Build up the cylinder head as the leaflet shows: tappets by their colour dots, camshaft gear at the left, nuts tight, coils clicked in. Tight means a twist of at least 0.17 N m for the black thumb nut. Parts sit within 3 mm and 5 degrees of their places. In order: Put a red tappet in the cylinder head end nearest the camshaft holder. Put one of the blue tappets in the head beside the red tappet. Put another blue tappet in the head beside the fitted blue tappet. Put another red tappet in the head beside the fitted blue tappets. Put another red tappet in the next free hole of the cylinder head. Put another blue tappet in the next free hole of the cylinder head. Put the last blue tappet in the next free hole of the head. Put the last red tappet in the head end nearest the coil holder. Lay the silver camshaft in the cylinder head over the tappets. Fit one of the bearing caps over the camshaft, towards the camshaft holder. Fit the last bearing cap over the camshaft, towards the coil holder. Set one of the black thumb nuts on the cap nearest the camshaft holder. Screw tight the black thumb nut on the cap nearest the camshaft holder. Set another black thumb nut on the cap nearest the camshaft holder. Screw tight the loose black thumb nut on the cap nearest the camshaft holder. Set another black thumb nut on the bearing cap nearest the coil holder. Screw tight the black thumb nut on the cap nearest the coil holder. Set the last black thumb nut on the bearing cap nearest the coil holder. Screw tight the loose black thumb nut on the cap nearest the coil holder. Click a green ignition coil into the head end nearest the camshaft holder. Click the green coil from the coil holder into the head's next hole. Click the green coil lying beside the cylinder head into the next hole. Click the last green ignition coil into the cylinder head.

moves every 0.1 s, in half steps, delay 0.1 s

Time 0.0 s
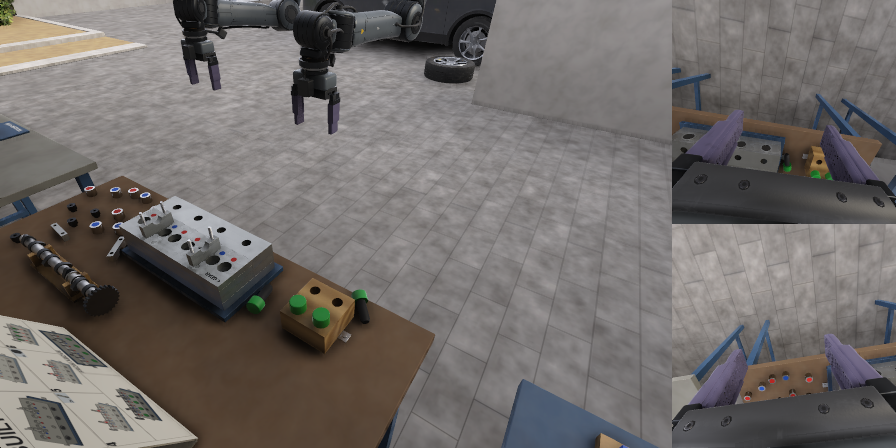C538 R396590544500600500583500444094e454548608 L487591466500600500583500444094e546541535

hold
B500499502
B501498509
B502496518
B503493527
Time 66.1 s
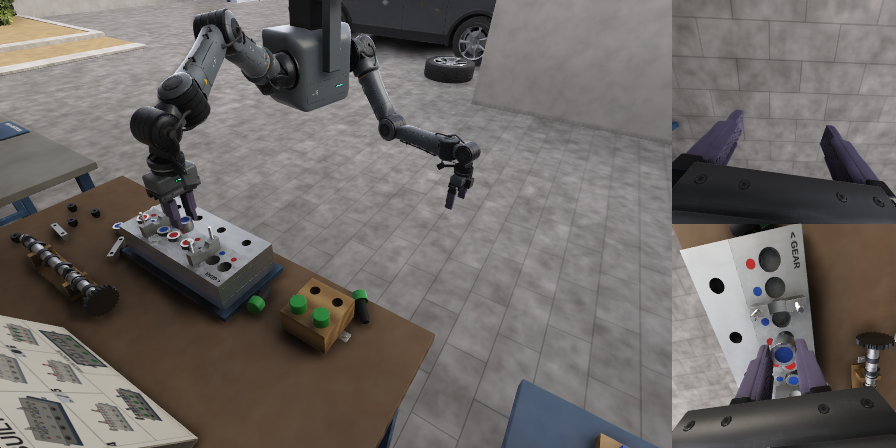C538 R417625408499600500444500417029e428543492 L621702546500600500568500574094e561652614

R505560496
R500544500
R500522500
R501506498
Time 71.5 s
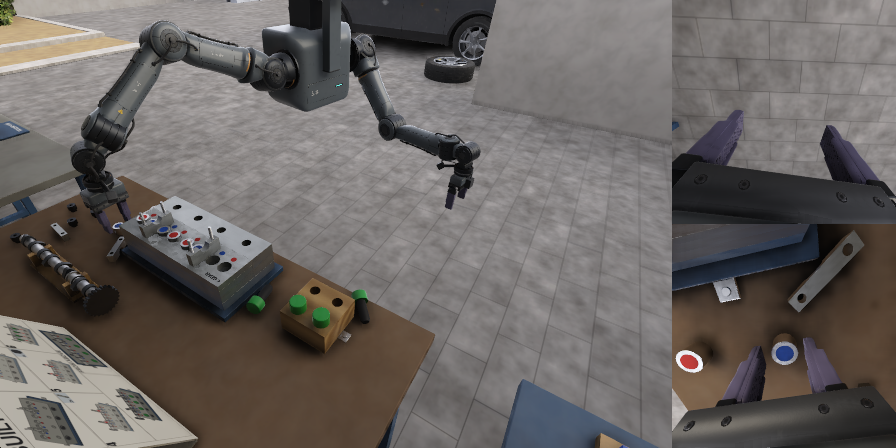C538 R344662453500600500443500418047e384553512 L621702546500600500568500574094e561652614

R500500500
R500500500500500500460
R500500500500500500460
R500500500500500500460
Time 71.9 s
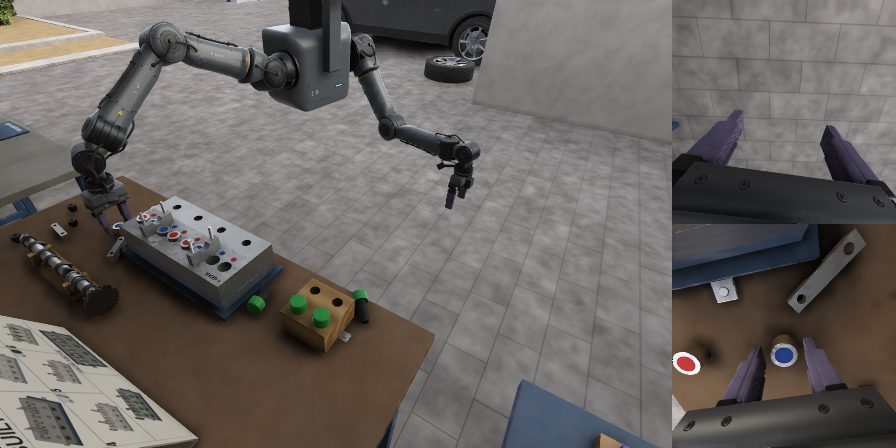C538 R344663453500600500443500418047e384553512 L621702546500600500568500574094e561652614

hold
R500500500500500500468
hold
R500496500
R505476496
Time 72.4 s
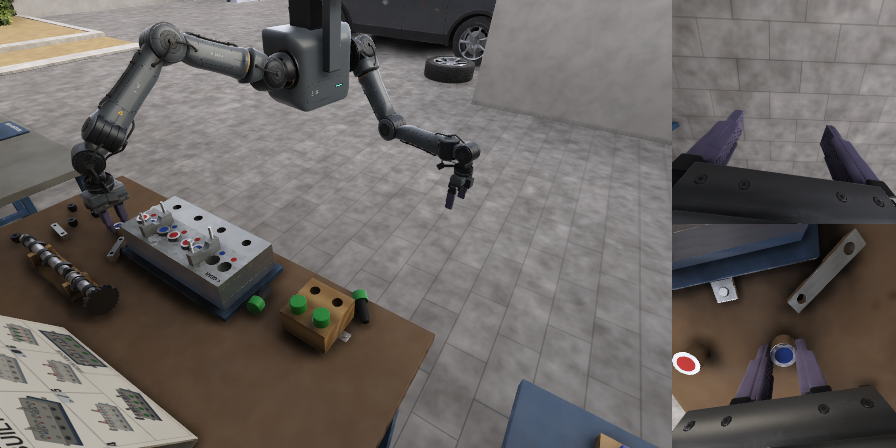C538 R344663453500600500443500418029e384553512 L621702546500600500568500574094e561652614

R515454491
R530438480
R545428471
R552422465
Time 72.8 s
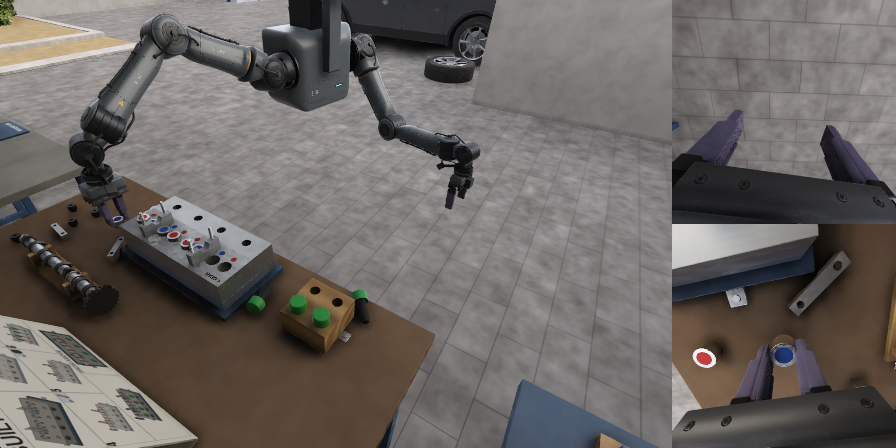C538 R348654451500600500443500418029e387548513 L621702546500600500568500574094e561652614

R556422463
R562426462
R565430459
R569436457
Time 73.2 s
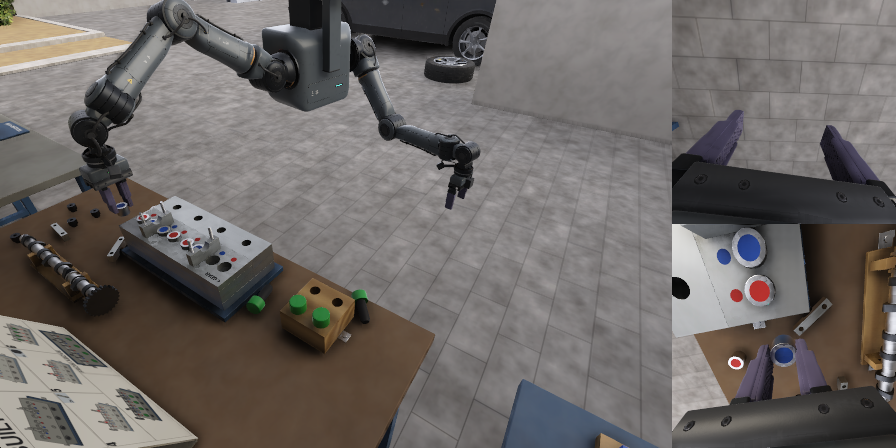C538 R360637443500600500443500418029e395539512 L621702546500600500568500574094e561652614

R573442455
R575446452
R576452450
R580464448
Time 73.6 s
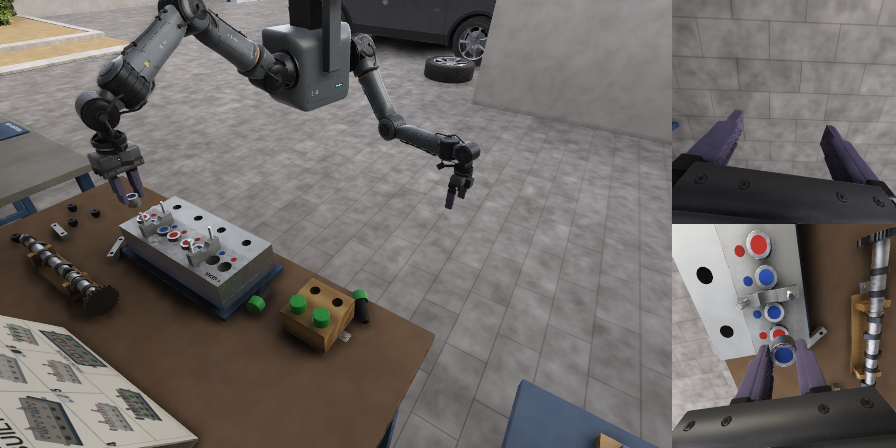C538 R376624433500600500443500418029e405534508 L621702546500600500568500574094e561652614

R584478446
R586490445
R588496444
R588500444
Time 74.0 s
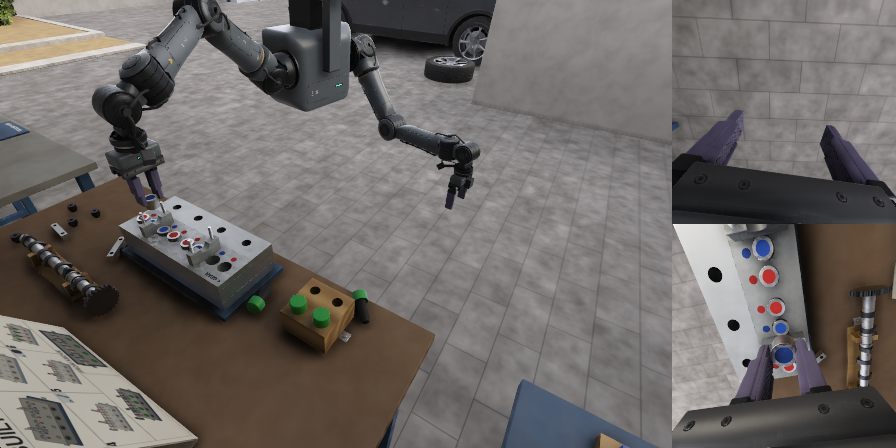C538 R395618421500600500443500418029e416535501 L621702546500600500568500574094e561652614

R587500443
R587500443
R586504445
R583518448
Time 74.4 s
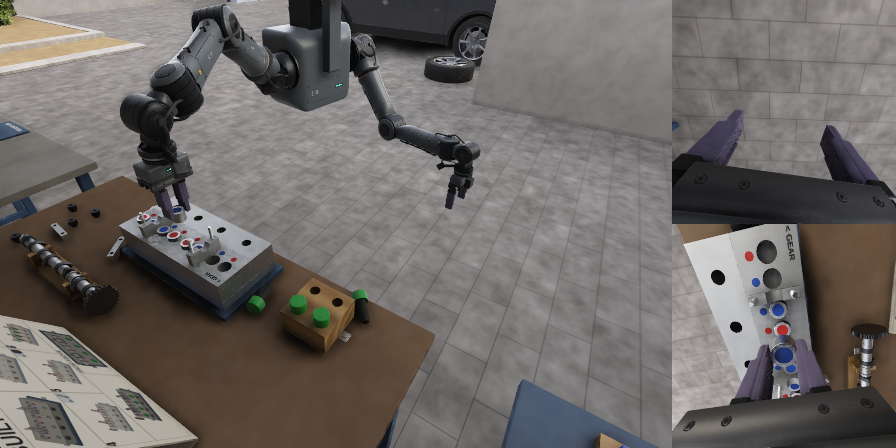C538 R414618408500600500443500418029e428542493 L621702546500600500568500574094e561652614

R573534455
R544554473
R516568489
R500564497
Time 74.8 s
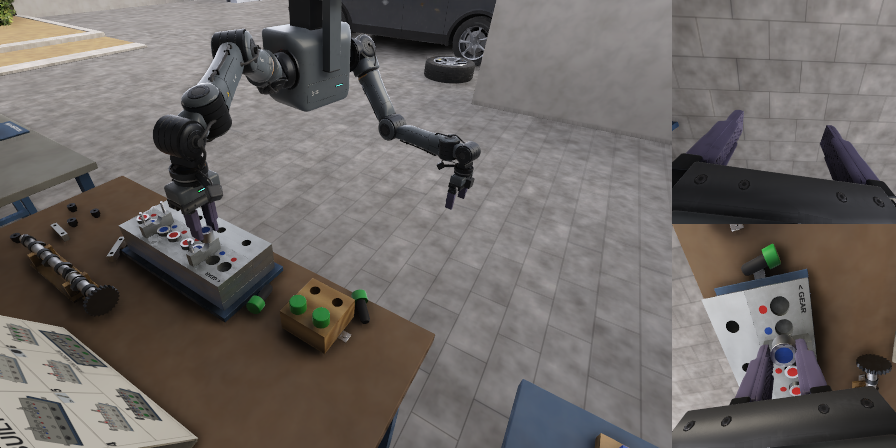C538 R430626399499600500443500418029e438553486 L621702546500600500568500574094e561652614

R498548499
R498524499
R500506500
hold
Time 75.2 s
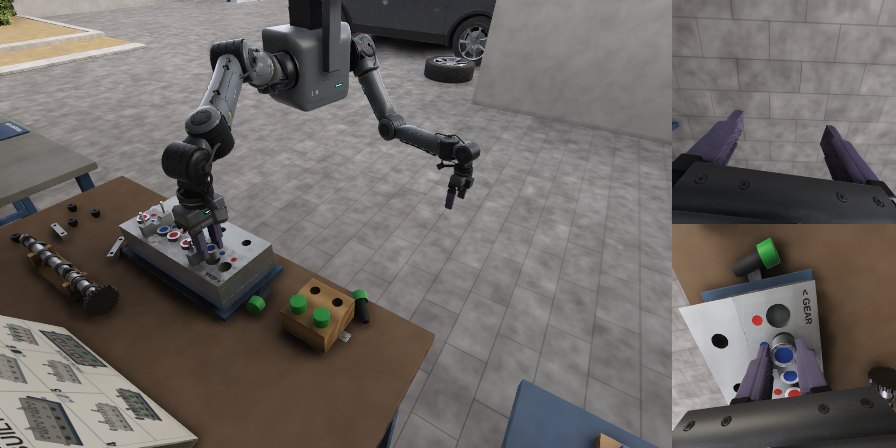C538 R430636399500600500443500418029e436558485 L621702546500600500568500574094e561652614

hold
R497506500
R496514502501500498500
R495518504
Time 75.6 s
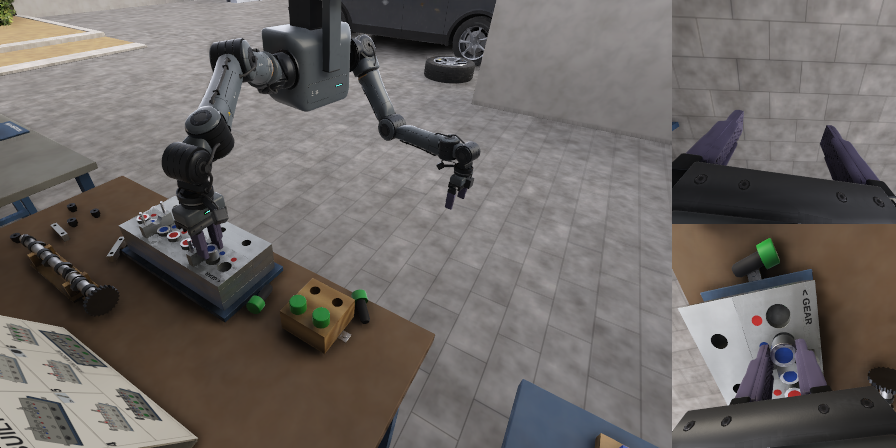C538 R429637399500600500443500418029e436557485 L621702546500600500568500574094e561652614

R497518500
R500522500
R500524500
R500516500
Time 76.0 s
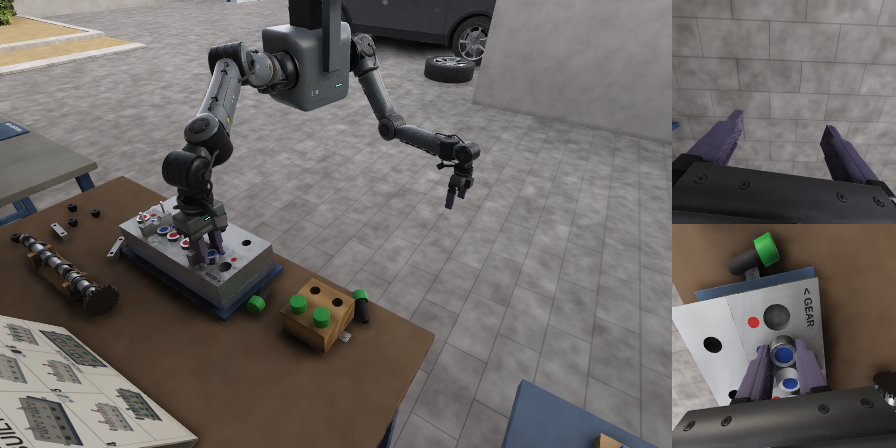C538 R429641399500600500443501418029e435559484 L621702546500600500568500574094e561652614

hold
hold
hold
R499500502500500500511
hold
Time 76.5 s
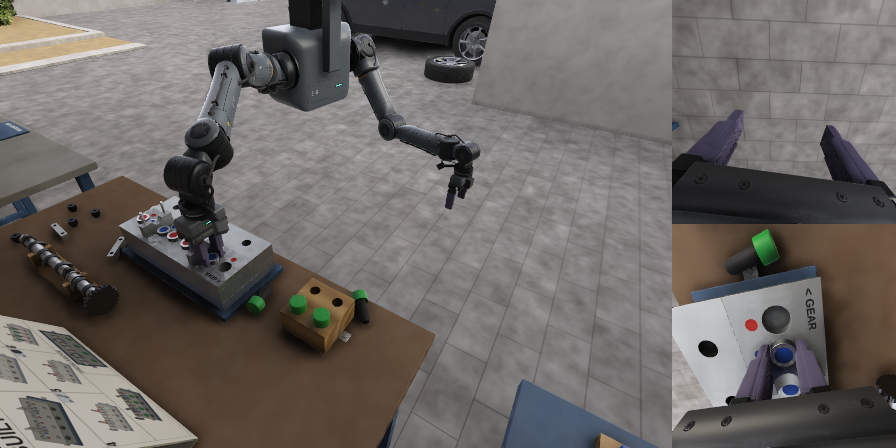C538 R429643399500600500443501418029e435560484 L621702546500600500568500574094e561652614

hold
hold
hold
R500500500
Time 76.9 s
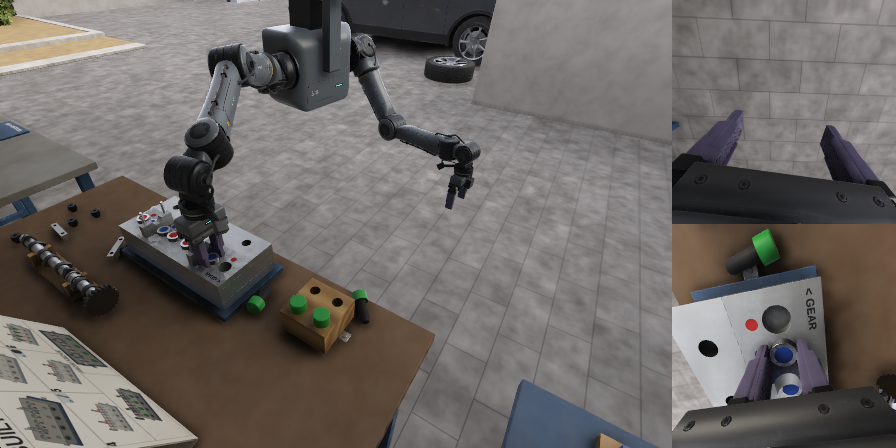C538 R429643399501600500443501418039e435560484 L621702546500600500568500574094e561652614

R500496500
R500476500
R500450500e506484505
R501422498
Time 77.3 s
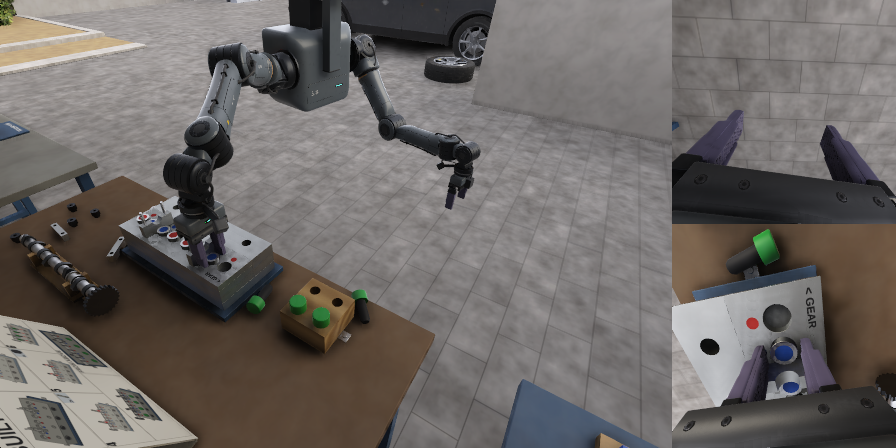C538 R429641399500600500443500418040e435559484 L621702546500600500568500574094e561652614

R499406502500500500507
R484408518
R465424539
R445456558
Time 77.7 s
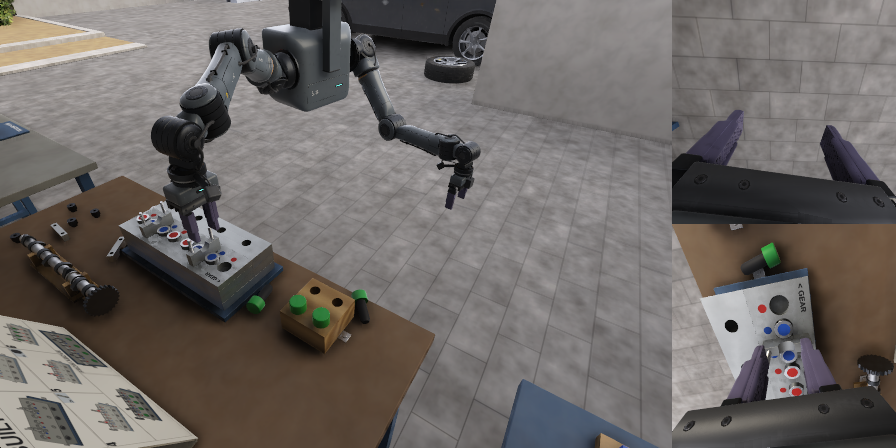C538 R428622401501600500443500418040e436550488 L621702546500600500568500574094e561652614

R431486576
R428500583
R427502582
R427500582e434460560
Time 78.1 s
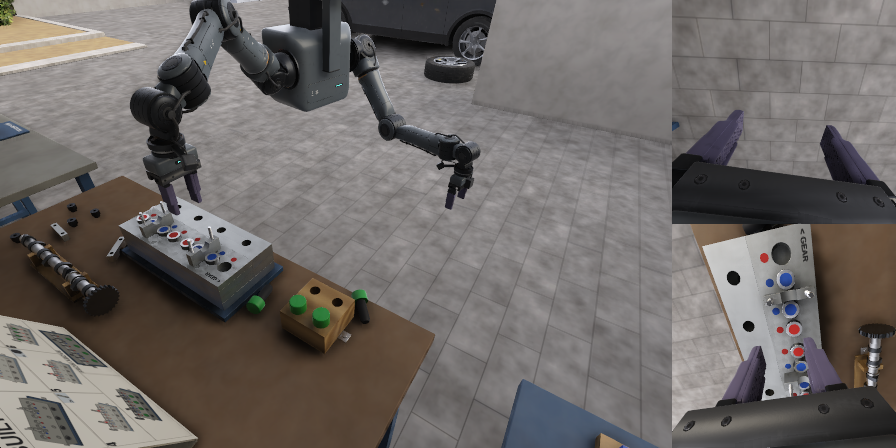C538 R414617416501600500443500418047e424535499 L621702546500600500568500574094e561652614

R427500582
R427500582
R428502581
R429512579
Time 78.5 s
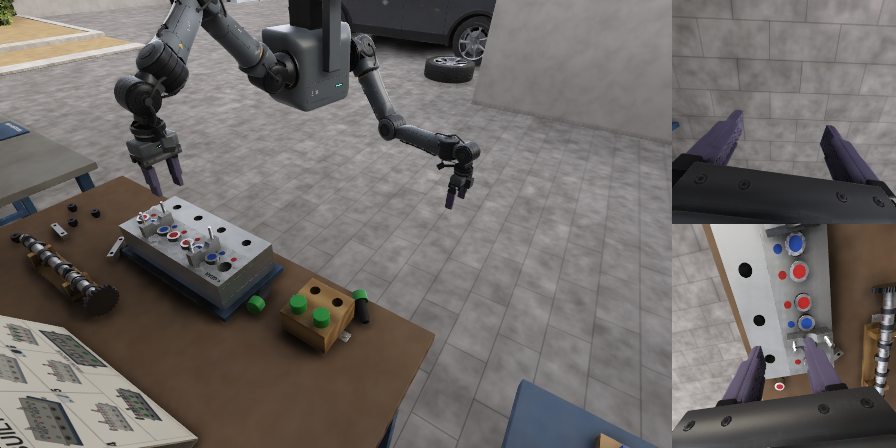C538 R397617434501600500443500418047e410526513 L621702546500600500568500574094e561652614

R430524578e442496556
R434540576e438508551
R438552571
R442562566
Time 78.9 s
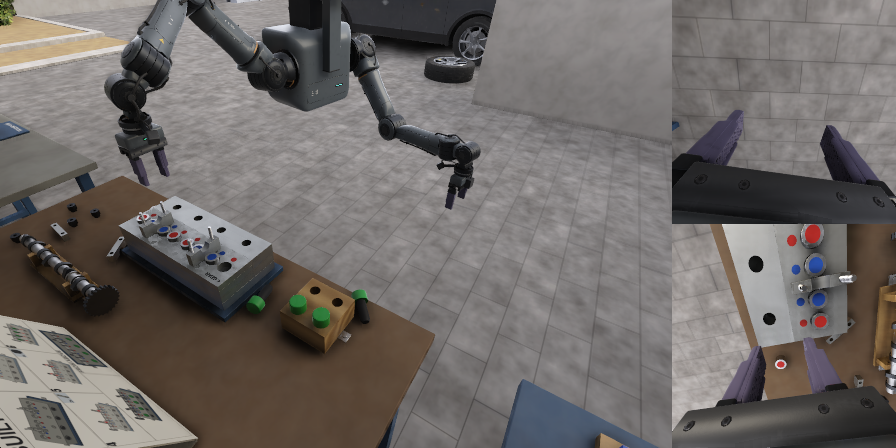C538 R382622452501600500443500418047e397525526 L621702546500600500568500574094e561652614

R444566563
R448574561
R453578555
R459582547
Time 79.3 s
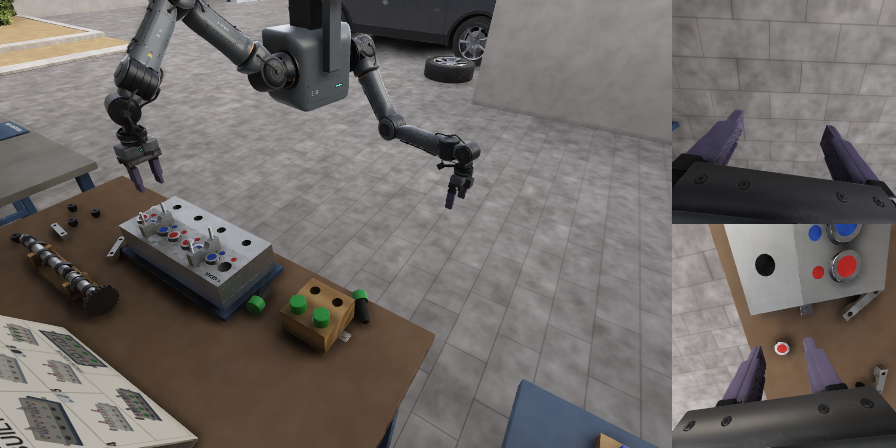C538 R369637466501600500443501418047e388529532 L621702546500600500568500574094e561652614

R468580536
R481566521
R493548510
R498526503
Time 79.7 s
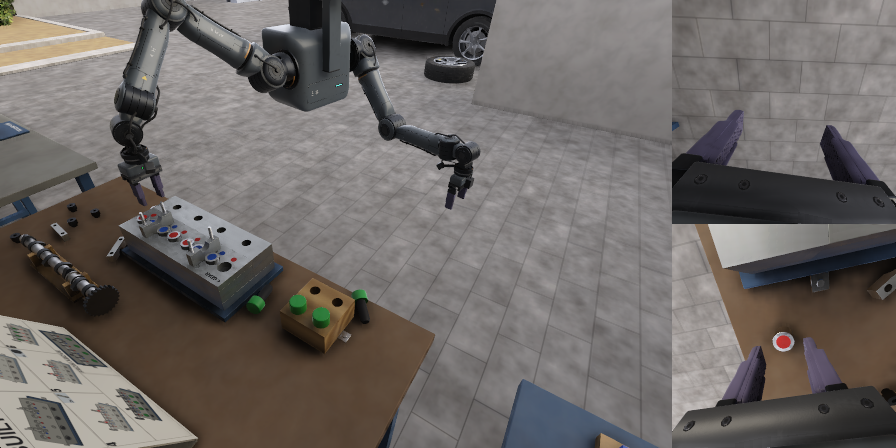C538 R362654474501600500443501418047e382536532 L621702546500600500568500574094e561652614

hold
hold
hold
R500510500500498500500
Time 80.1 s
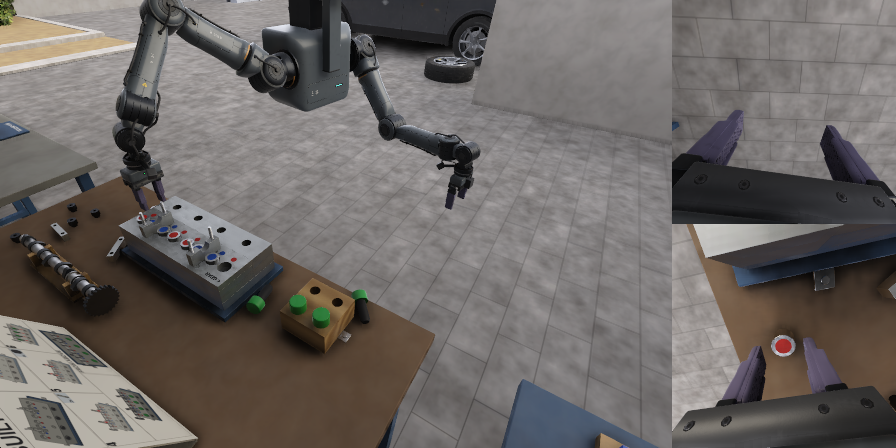C538 R362657474500600500443500418047e381537531 L621702546500600500568500574094e561652614

R500522500
R500526500
R501522498499500502500
R500512500
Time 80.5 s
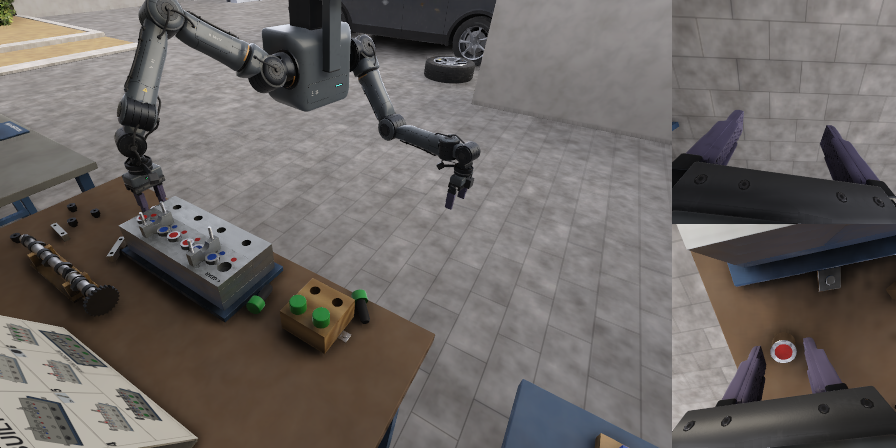C538 R362662474500600500444500417047e380539529 L621702546500600500568500574094e561652614

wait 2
R500500500500500500460
R500500500500500500460
R500500500500500500460
hold
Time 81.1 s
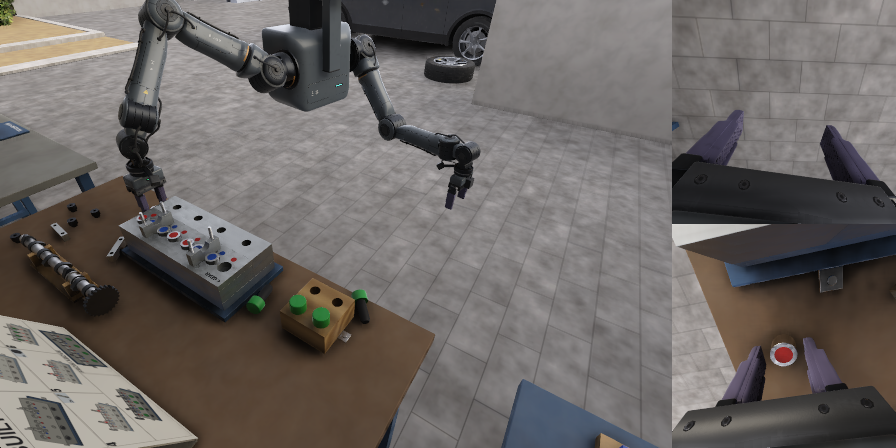C538 R362663474500600500444500417047e380540529 L621702546500600500568500574094e561652614

hold
R500500500500500500464
hold
hold
R501496498
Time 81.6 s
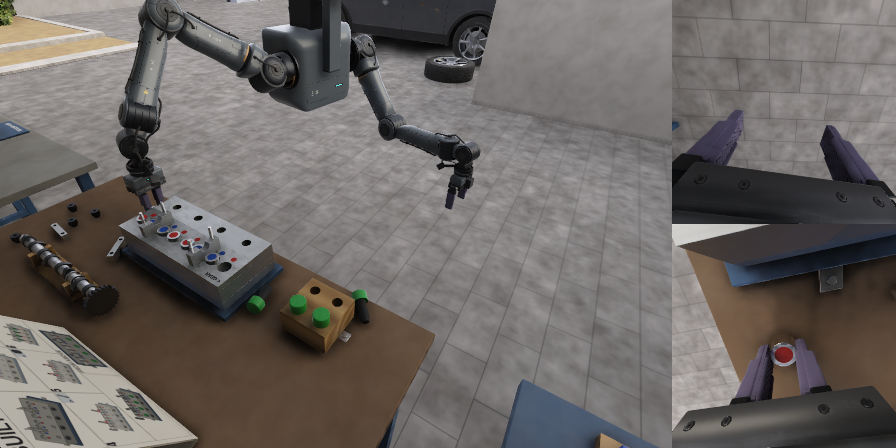C538 R362663474500600500444500417029e380540529 L621702546500600500568500574094e561652614

R504476495
R507450490e508478516
R519428479
R530416468
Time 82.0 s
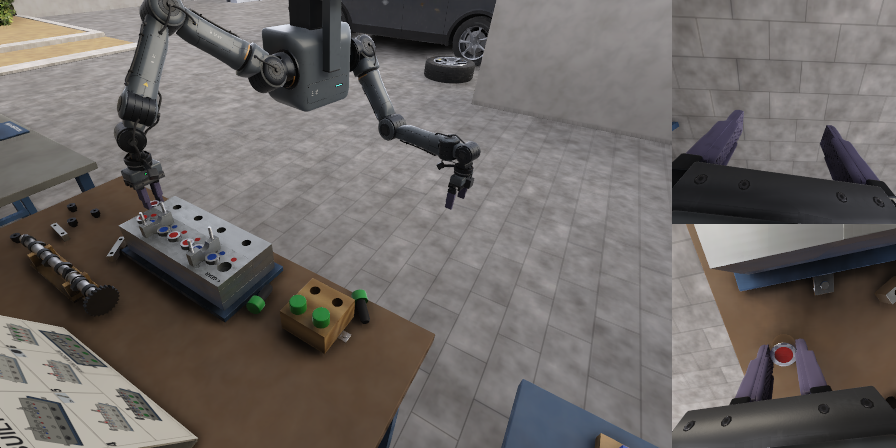C538 R363655473500600500444500417029e381537531 L621702546500600500568500574094e561652614

R540412458
R544414453
R549420447
R554428440
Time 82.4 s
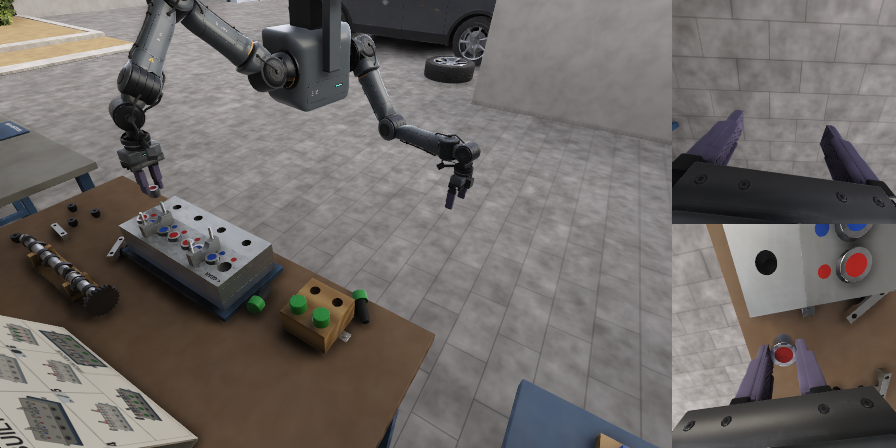C538 R372636463500600500444500417029e388529532 L621702546500600500568500574094e561652614

R559436437
R562444432
R566452430
R569458427
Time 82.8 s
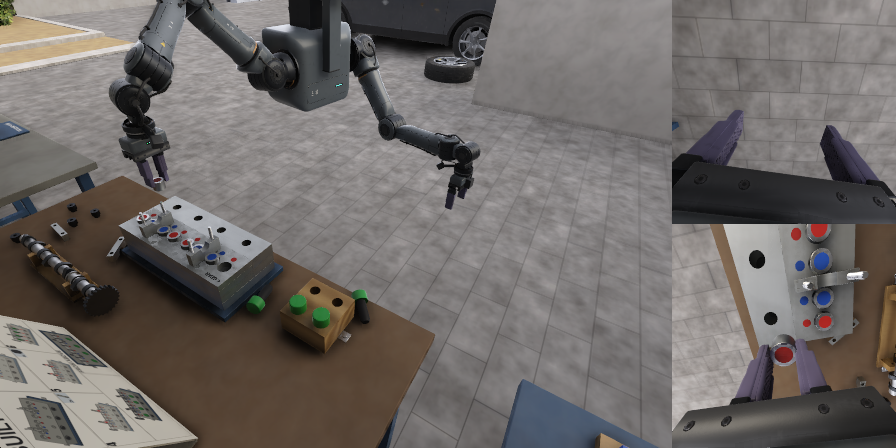C538 R386622449500600500444500417029e397526525 L621702546500600500568500574094e561652614

R570470425
R573484422
R574494421
R574498421
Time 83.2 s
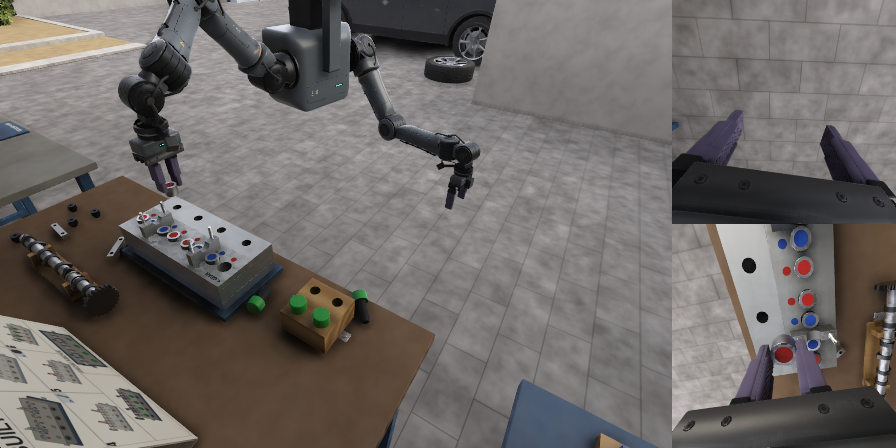C538 R402617432500600500444500417029e409527512 L621702546500600500568500574094e561652614

R574500421
R574500421
R572500419
R572504419
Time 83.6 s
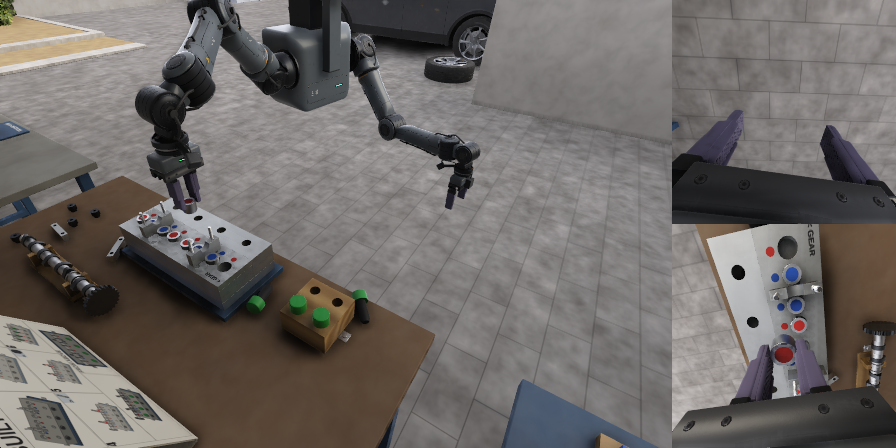C538 R418617414500600500444500417029e424535499 L621702546500600500568500574094e561652614

R571520424
R566540430
R550562445
R533574460
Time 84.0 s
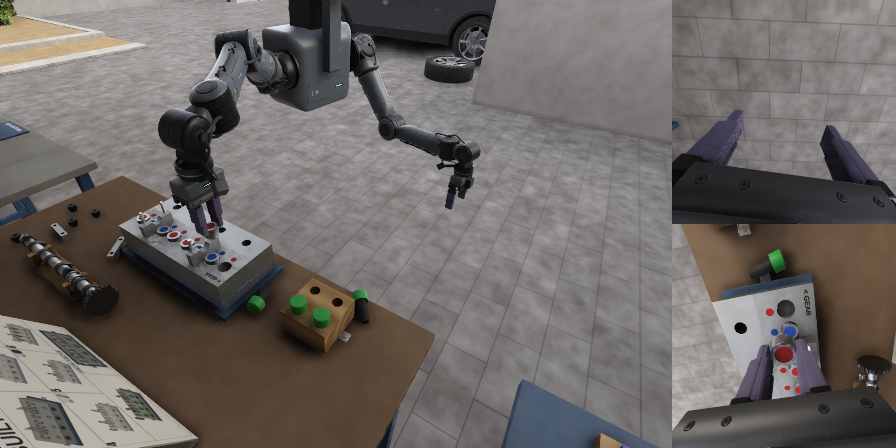C538 R434623398499600501444500417029e439552486 L621702546500600500568500574094e561652614

R518566476
R507550488
R502526494
hold
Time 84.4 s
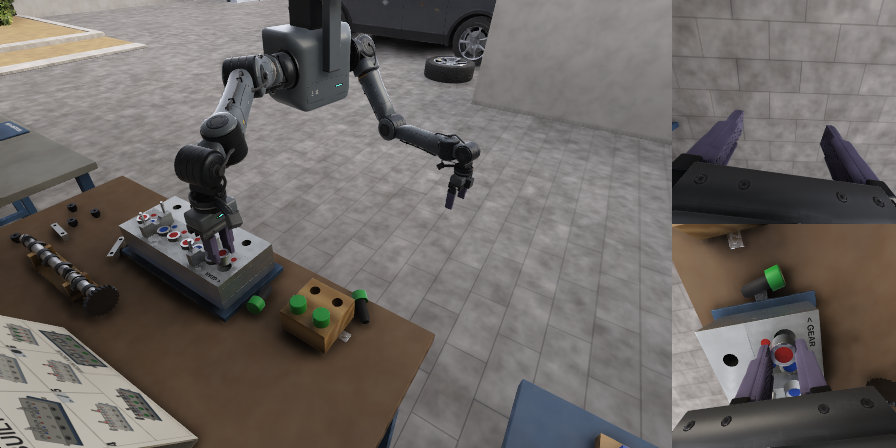C538 R437636394500600500444500417029e442566482 L621702546500600500568500574094e561652614

hold
hold
R499506502
R497514500
R497518500
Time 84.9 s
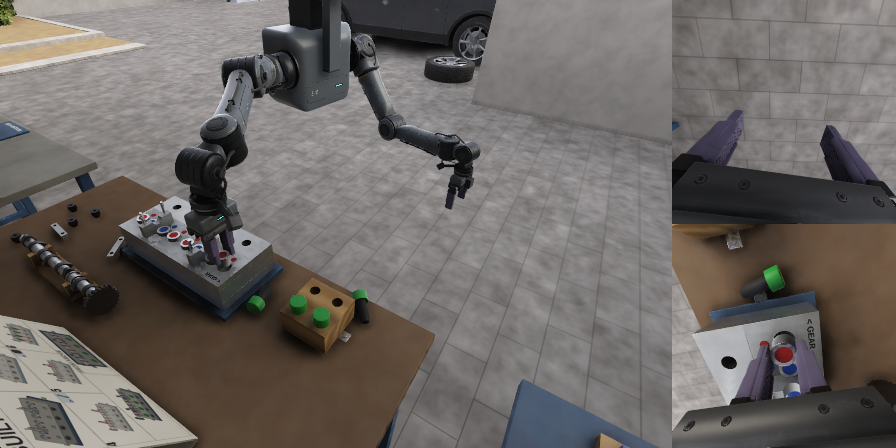C538 R437637394500600500444500417029e442566482 L621702546500600500568500574094e561652614

R500518500
R500520500
R500524500
R500516500
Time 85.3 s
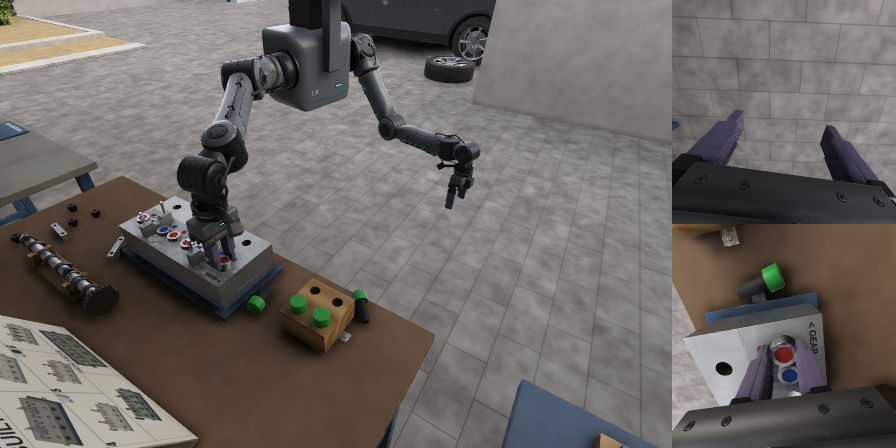C538 R437641394500600500444500417029e442568481 L621702546500600500568500574094e561652614

hold
hold
R500500500501500498511
hold
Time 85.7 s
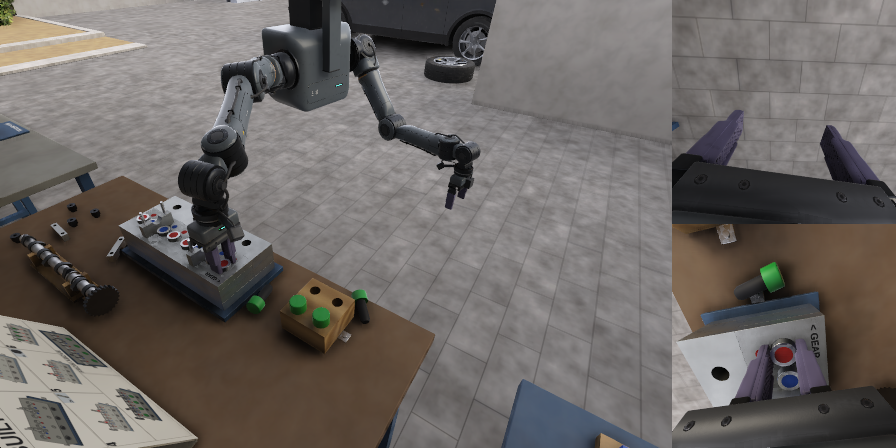C538 R437643394500600500444500417029e441569481 L621702546500600500568500574094e561652614

R500500500500500500500
hold
hold
R500500500
R497488500
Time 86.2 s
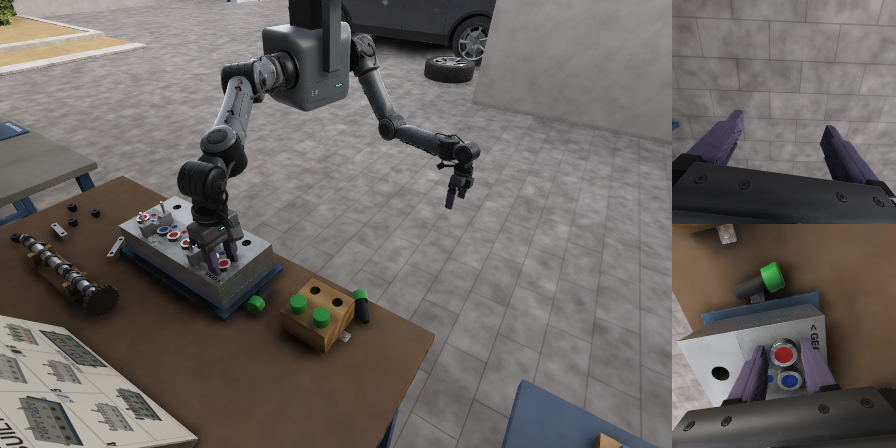C538 R437643394500600500444500417040e441569481 L621702546500600500568500574094e561652614

R493466500
R480446497494498501500
R457434497490498503500
R436430498488498503500
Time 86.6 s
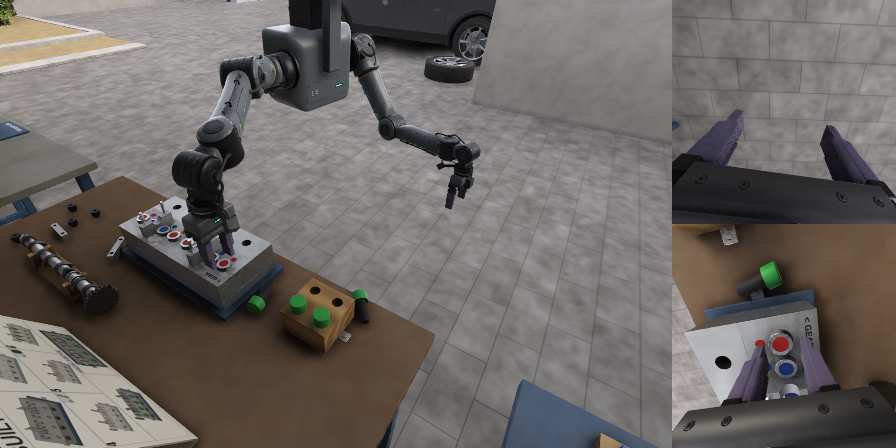C538 R435636394500600498444499417040e440565482 L621702546500600500568500574094e561652614

R423436499486498502500
R413456498483496502500
R401484497480496503500
R398508498480498503500
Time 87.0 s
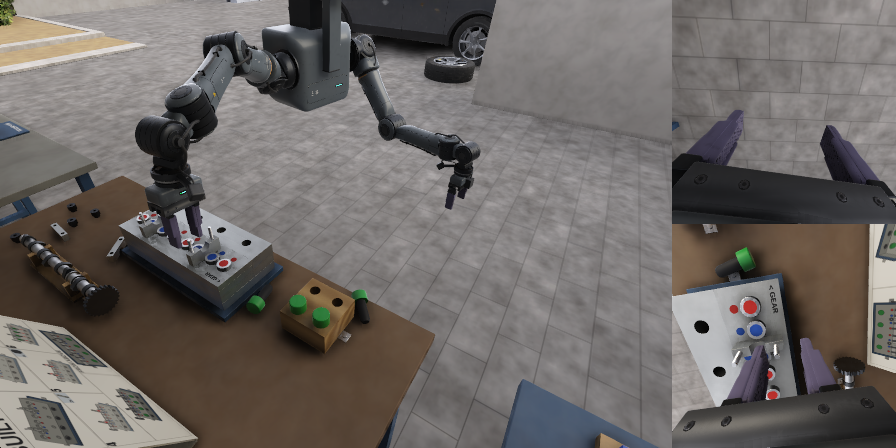C538 R418623393499599487446488416040e431553487 L621702546500600500568500574094e561652614

R401524497480498503500
R407532496480498503500
R411534497483498502500
R426528498486498502500
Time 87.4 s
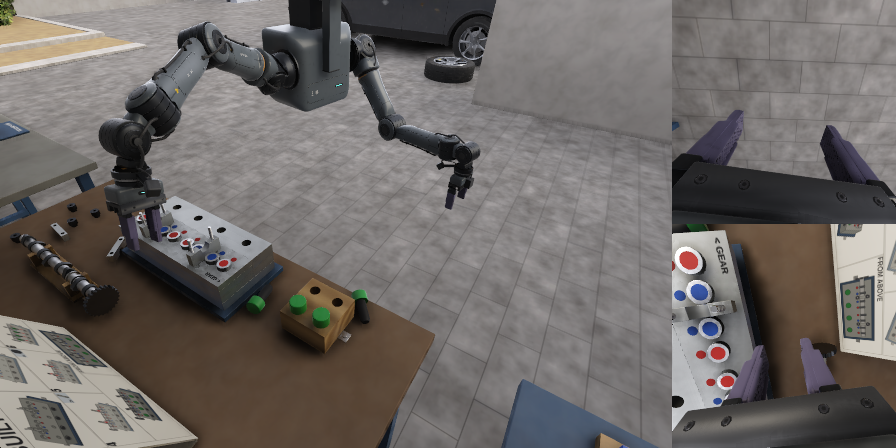C538 R396627393498596472448475418040e416551492 L621702546500600500568500574094e561652614

R446520499489500501500
R467512497492500501500
hold
R497502500
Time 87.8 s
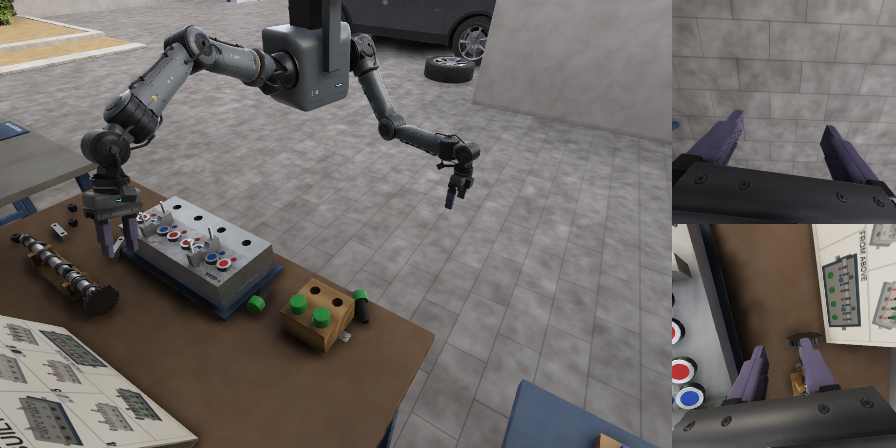C538 R384632392497593464449468420040e407553494 L621702546500600500568500574094e561652614

hold
hold
B496499500
B485498500
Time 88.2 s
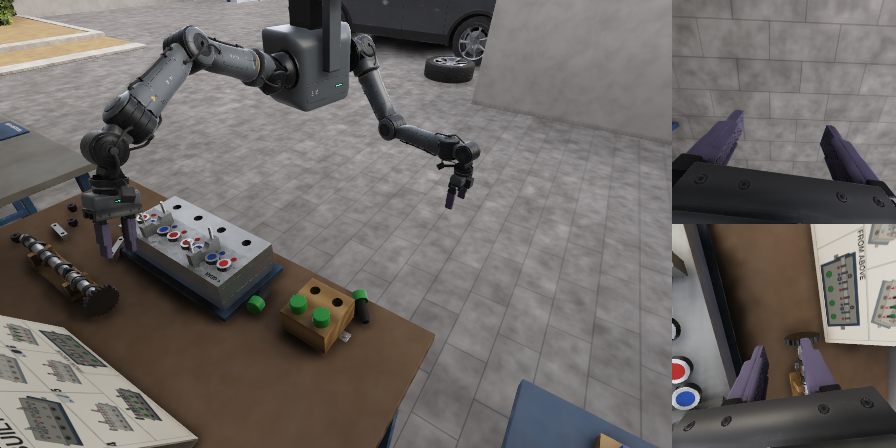C538 R383632392497593464449467420040e407553494 L621702546500600500568500574094e561652614

B470496500
B457494500
B449492500
R496500502 B447492500
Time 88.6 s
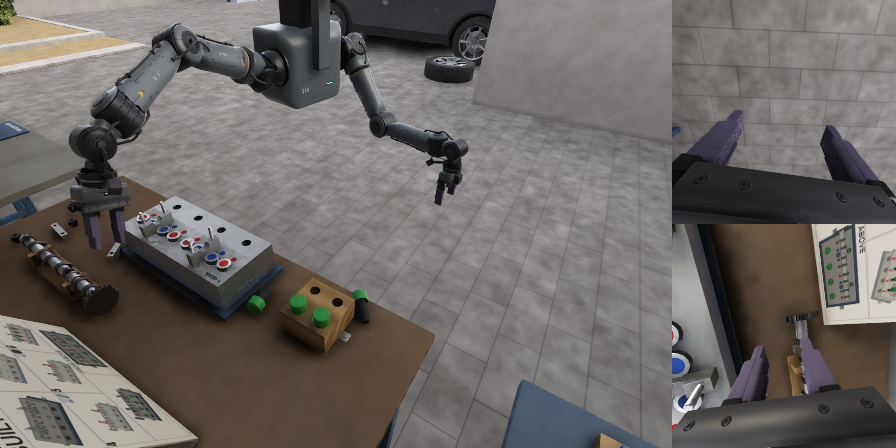C538 R372632401497593464449467420040e397553501 L609702555500600500568500574094e552651621

B452493500
B463495500
B478497500
B492499500
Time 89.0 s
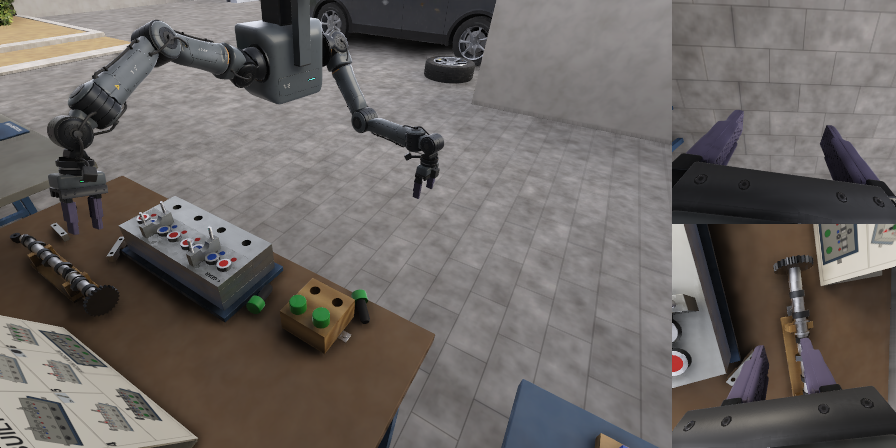C538 R354632412497593464449467420040e380553513 L591703566500600500568500574094e534652633

hold
hold
hold
hold
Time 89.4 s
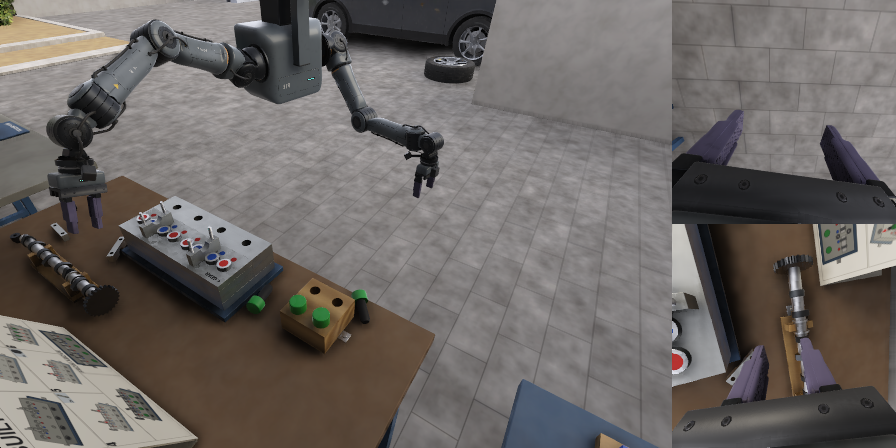C538 R355632412497593464449467420040e378553514 L592702566500600500568500574094e532652634

hold
hold
hold
R500506500e500506500 L500506500e500506500
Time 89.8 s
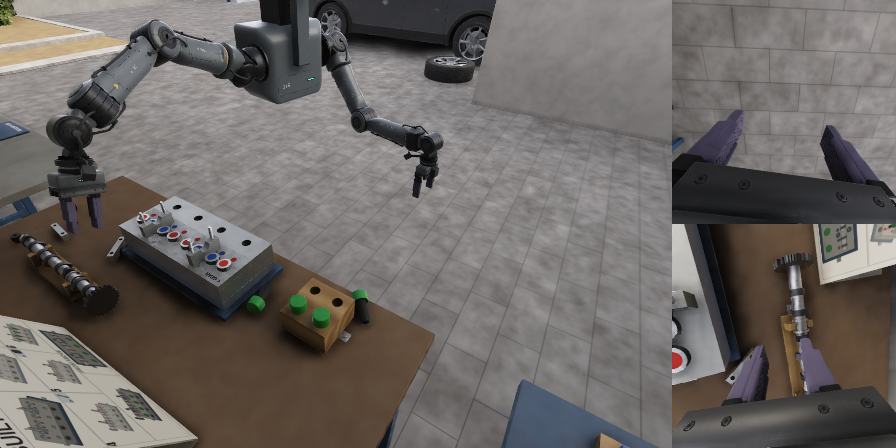C538 R355632412497593464449467420040e378553514 L592702566500600500568500574094e532652634

R500522500e500520500 L500522500e500520500
R500538500e500536500 L500538500e500534500
R499548502e498544499 L499548502e500542500
R500548500e498544499 L499548502e500542500
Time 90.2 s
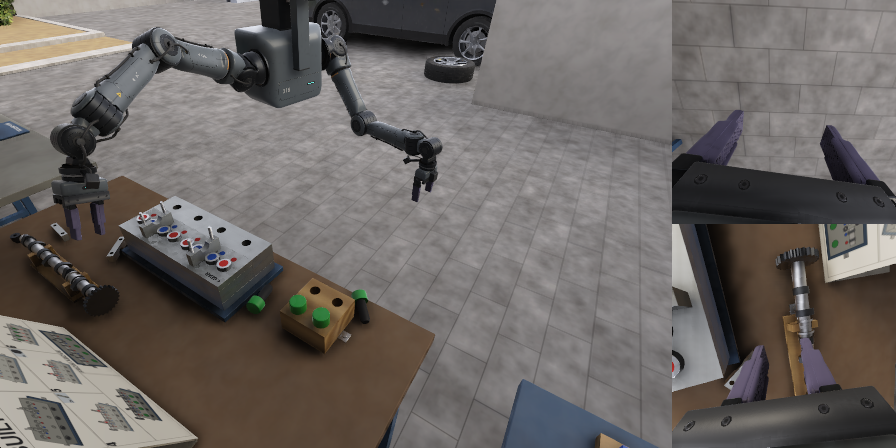C538 R355638412497593464449467420040e378558514 L592708566500600500568500574094e532656634

R500544500e500540500 L500542500e500540500
R500538500e500538500 L501538498e500540500
R500528500e500536503 L500528500e500540500
Re502520501 L500512500e500526500
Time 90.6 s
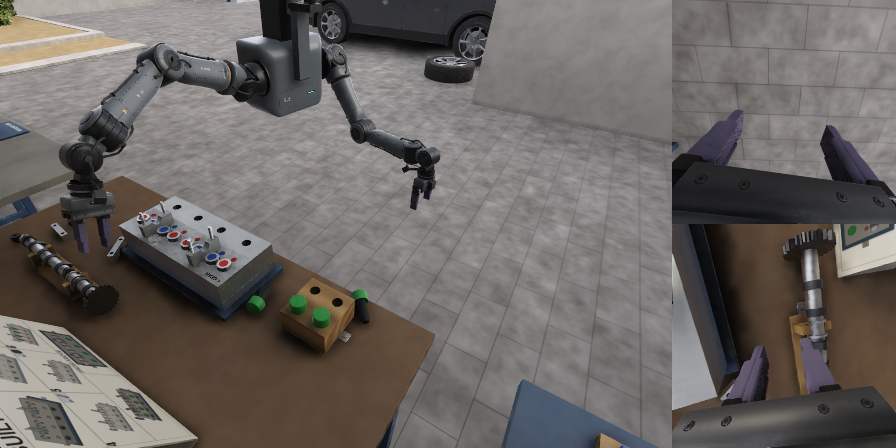C538 R355648412497593464449467420040e378567514 L592718566500600500568500574094e532665634

hold
hold
hold
hold
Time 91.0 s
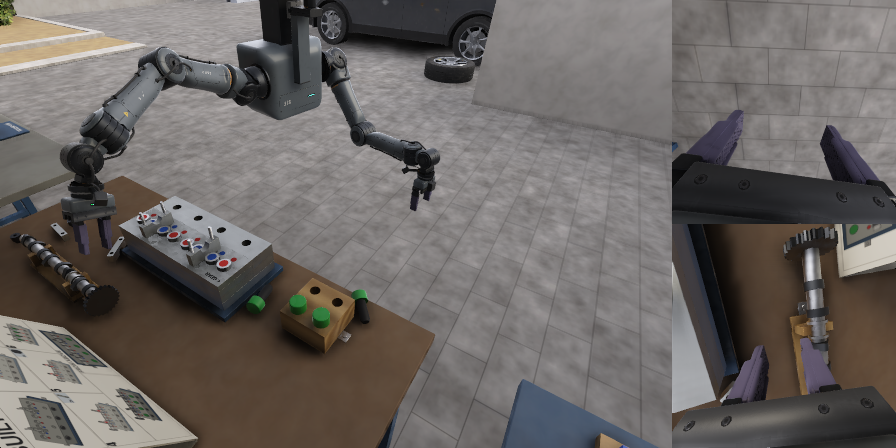C538 R355648412497593464449467420040e378570514 L592718566500600500568500574094e532668634

R483502499497500500500
R463500499493500500500
R444500500489500501500
R434498500486500502500
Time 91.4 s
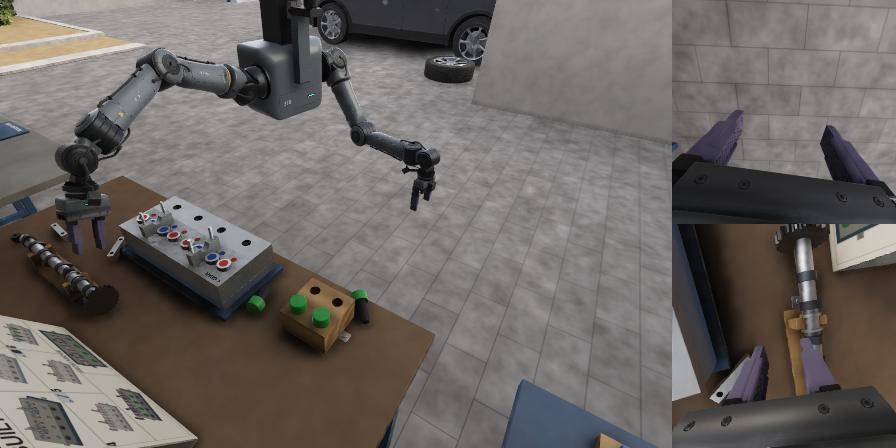C538 R349648412497592460449464422040e376570515 L592718566500600500568500574094e532668634

R433500502487498500500
R437500500487498500500
R451504498490500500500
R468506498493500500500
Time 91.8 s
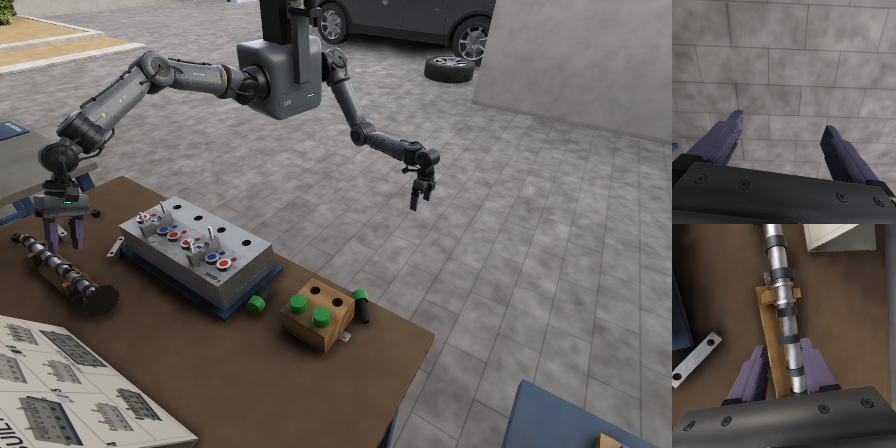C538 R335648412497587452450457425040e368573519 L592718566500600500568500574094e532668634

R484506501
R496502499499500502500
hold
R500500500
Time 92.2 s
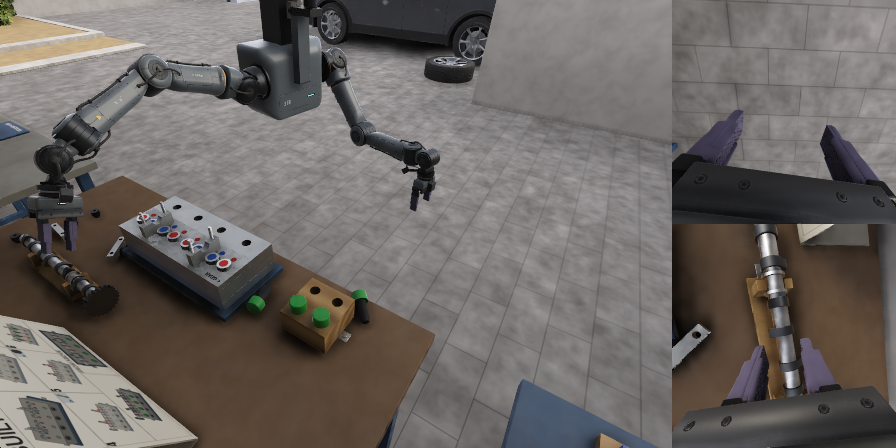C538 R332649411497586450450455426040e365576519 L592718566500600500568500574094e532668634

R500504500
R495516494
R493530487
R492536484
